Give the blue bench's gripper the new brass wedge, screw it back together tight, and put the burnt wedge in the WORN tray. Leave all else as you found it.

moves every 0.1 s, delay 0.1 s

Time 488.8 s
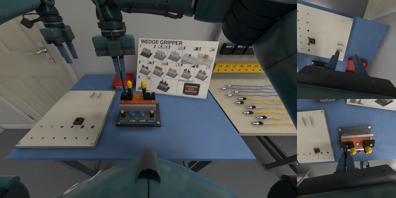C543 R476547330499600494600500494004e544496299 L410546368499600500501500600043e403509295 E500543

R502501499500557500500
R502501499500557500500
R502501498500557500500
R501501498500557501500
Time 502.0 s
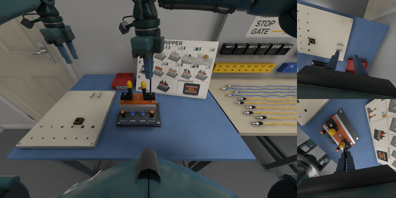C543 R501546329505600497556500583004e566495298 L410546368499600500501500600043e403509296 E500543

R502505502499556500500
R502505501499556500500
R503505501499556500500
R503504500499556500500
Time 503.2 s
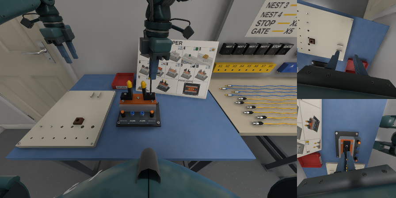C543 R504547329493600500506500400004e564477282 L410546368499600500501500600043e403509296 E500543

R499500498500548500500
R500494499500509500500
R500489501500467500500
R500491503499448500500
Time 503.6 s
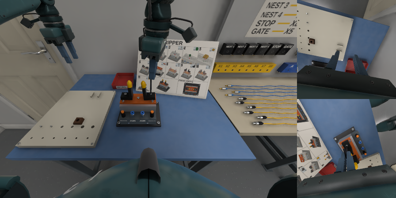C543 R504544328494600501490501400004e564475280 L410546368499600500501500600043e403509295 E500543

R500497503500445500500
R499500502500445500500
R499500502500445500500
R499500502500445500500e500514514
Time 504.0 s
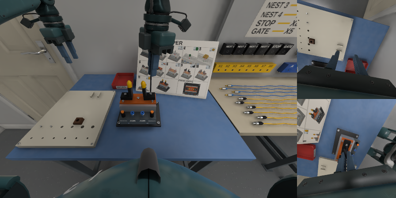C543 R503544329495600495567500426004e567483289 L410546368499600500501500600043e403509295 E500543

R498500502501445500500
R497500500501444500500
R497500500500444500500
R498500500500445499500
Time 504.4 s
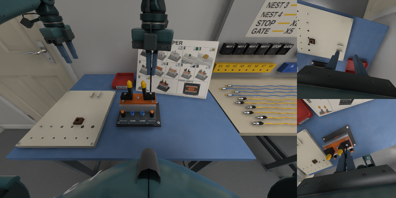C543 R502543330499600493600501500004e567489294 L410546368499600500501500600043e403509295 E500543

R498501499501445499500
R498501498500445500500e497508507
R498500498500445500500
R498500499500445500500
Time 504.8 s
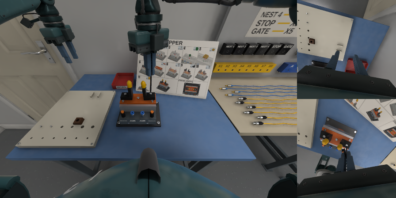C543 R501543329505600495567500574004e566493298 L410546368499600500501500600043e403509295 E500543

R499500498500445500500
R499500498500445500500
R500500497500445500500e504507504
R501500497500444499500
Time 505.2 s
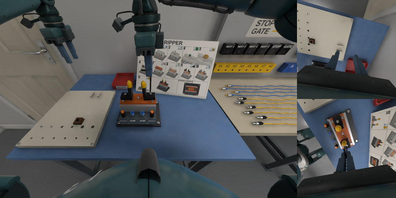C543 R501544328506600500491500600004e567498300 L410546368499600500501500600043e403509295 E500543

R501500498500444500500
R501501498500445500500
R502500498500445500500
R502500498500445499500e508509503
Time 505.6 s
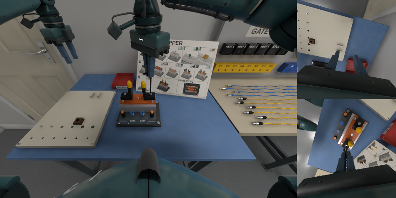C543 R502544327504600505420500560004e570503302 L410546368499600500501500600043e403509295 E500543

R502500499500445499500
R502500500500444500500
R502500500500448500500
R502500500500468500500
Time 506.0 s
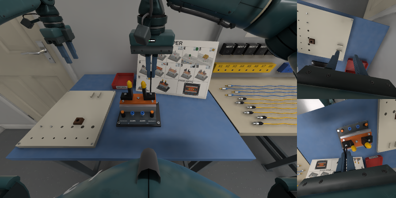C543 R502544327499600506401500483004e573508304 L410546368499600500501500600043e403509295 E500543

R501500500500489499500
hold
R499500500500500500500
hold
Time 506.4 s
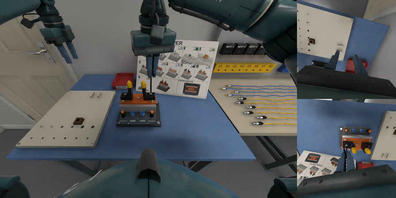C543 R503544327499600506404501473004e573508304 L410546368499600500501500600043e403509295 E500543

R500503500501501501500
R500506500501502501500
R500507500500503500500e502500499
R500507500500508500500e501498499
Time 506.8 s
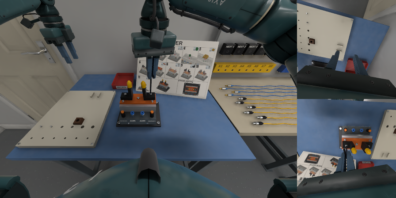C543 R503546327498600507403500476004e574509304 L410546368499600500501500600043e403509295 E500543

R499504500500528500500e497494498
R497501500499548501500e493490497
R497500500499557500500
R497500501500559500500
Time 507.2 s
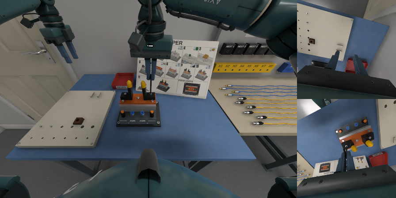C543 R502546327503600507407501536004e571505303 L410546368499600500501500600043e403509295 E500543

R497500501500559501500
R498500502500559501500
R498500503500559501500e492488495
R499500503500560501500
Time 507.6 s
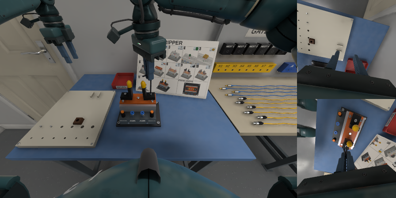C543 R501546328507600502469501595004e567500302 L410546368499600500501500600043e403509295 E500543

R500500503501560501500
R500500503501559500500
R500500503501559500500
R501500503501559501500e500488493
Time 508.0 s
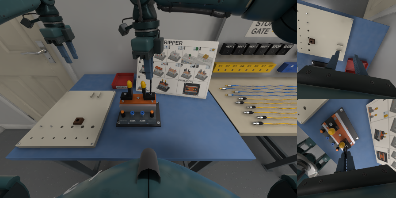C543 R501547329507600496555500584004e565497300 L410546368499600500501500600043e403509295 E500543

R502500503501559501500
R503500502500559501500
R503499501500559500500
R503499501500560500500e503486489
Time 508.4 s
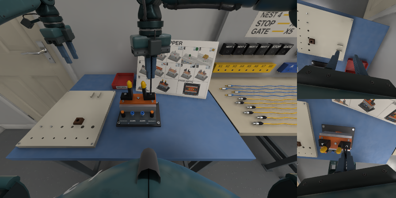C543 R502547330500600492599501510004e567492296 L410546368499600500501500600043e403509295 E500543

R503499500500560500500
R503499499500559500500
R502499498500559500500
R502499498500559500500e497480482
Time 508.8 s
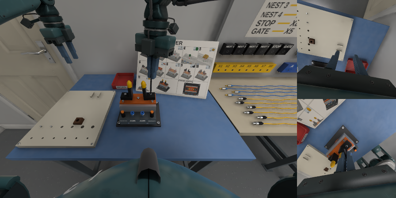C543 R503547330494600495570501429004e569486290 L410546368499600500501500600043e403509295 E500543

R501499497500559500500
R500499497500559500500
R500499497499559500500
R500498498499552500500
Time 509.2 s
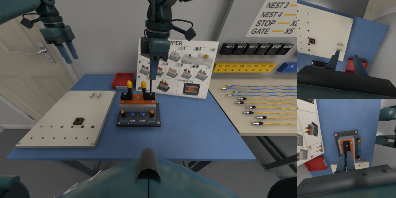C543 R504547328493600501488500401004e566477282 L410546368499600500501500600043e403509295 E500543

R500493500500512500500
R500488501500468500500
R501492502500448500500
R500498503500445499500
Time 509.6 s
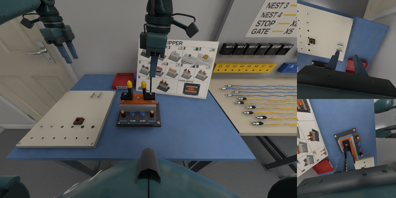C543 R504543329492600499512500401004e567479284 L410546368499600500501500600043e403509295 E500543

R499500503500445499500e502516517
R499500502500445500500
R498500501500445500500
R498500502500445500500
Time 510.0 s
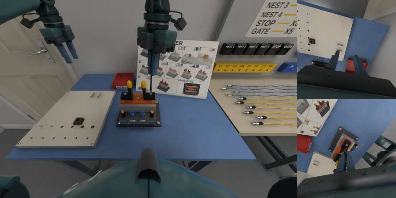C543 R503543330496600494581500442004e568486291 L410546368499600500501500600043e403509295 E500543

R497501501500444500500
R497501500501444500500
R497500500501445499500e494509508
R498500499500445499500
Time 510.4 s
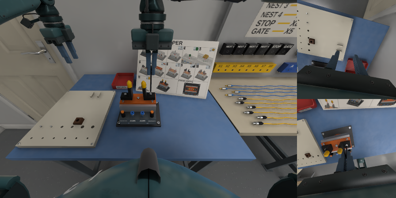C543 R502543330502600493598500521004e566492296 L410546368499600500501500600043e403509295 E500543

R497500499500445500500
R498500499500445500500
R498500498500445500500e499507505
R499500497500445500500
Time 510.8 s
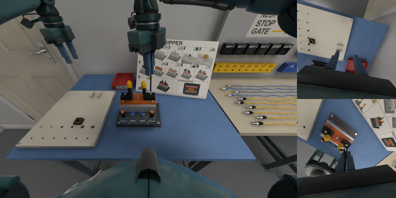C543 R501543329506600496550500587004e565496299 L410546368499600500501500600043e403509295 E500543

R499500497500445500500
R500500497500445500500
R500500498500445500500
R501500498500444499500e506508503
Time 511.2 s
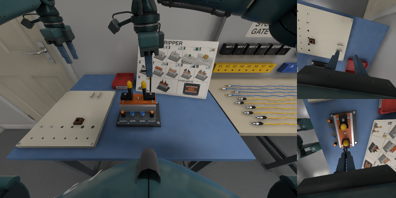C543 R501543328507600502470500595004e567500302 L410546368499600500501500600043e403509295 E500543

R502500498500444499500
R502500498500445500500
R502500498500445500500
R502500499500445500500e509509503
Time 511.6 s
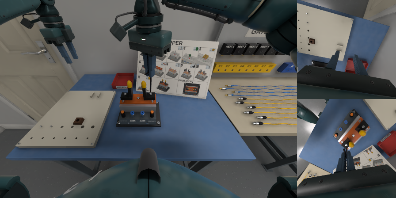C543 R502543327503600507409500541004e570505303 L410546368499600500501500600043e403509295 E500543

R503500500500445500500
R502500499500448500500
R502501500500467499500
R501500500
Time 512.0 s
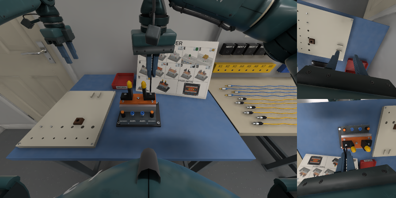C543 R503544327498600507404500474004e573509305 L410546368499600500501500600043e403509295 E500543

hold
hold
R500503500500498500500
R500506500500495500500
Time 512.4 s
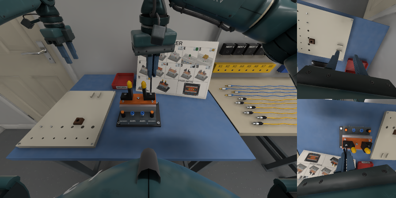C543 R503544327498600507404500471004e573509305 L410546368499600500501500600043e403509295 E500543

R500506500
R500505500
R500505501500501500500
R500506501500507500500
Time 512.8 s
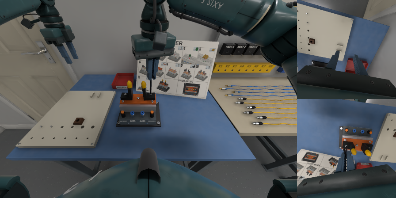C543 R503546327498600507405500469004e574510305 L410546368499600500501500600043e403509295 E500543

R499505500500526500500
R498505500500545500500e495491497
R497505501499554500500e493488496
R498505502499556500500
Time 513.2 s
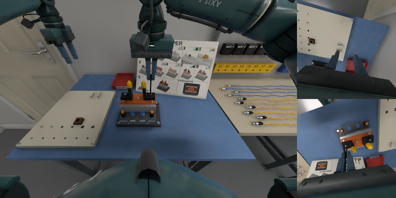C543 R502546327502600507403500524004e572506304 L410546368499600500501500600043e403509296 E500543

R498505502500556500500
R498505502500556500500
R499505502500556501500
R499505502500556501500e494491496
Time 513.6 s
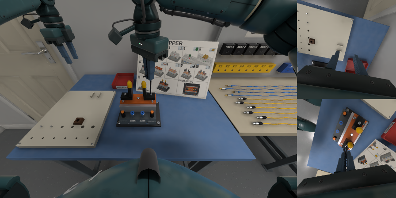C543 R501546328506600504453499588004e568503303 L410546368499600500501500600043e403509296 E500543

R500504502499557500500e494490495
R500504503499557500500e495492496
R501504503499556500500e497493496
R501504502500556500500e499492496
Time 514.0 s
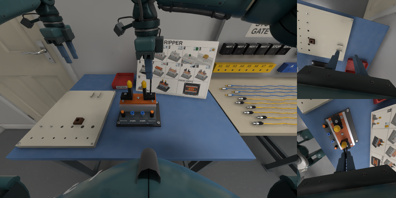C543 R501546329506600498534500594004e566498301 L410546368499600500501500600043e403509296 E500543

R501504502500556500500e500492495
R502504501499556500500e501492495
R502504501499557500500e503492494
R502504501499557500500e504491493
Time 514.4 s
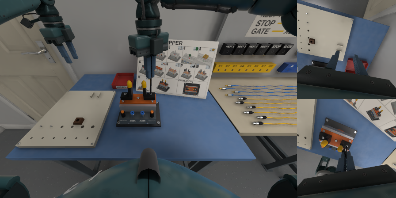C543 R502546330502600494593500538004e567494298 L410546368499600500501500600043e403509295 E500543

R502504500499556500500e504490492
R502504499499556500500e504488491
R502501499500556500500
R502500499500556500500
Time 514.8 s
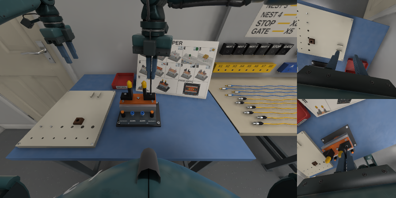C543 R503547330497600494590500456004e569489294 L410546368499600500501500600043e403509295 E500543

R502500499500555500500
R501500498499555500500
R501500498500555500500e495482482
R500500498500555500500
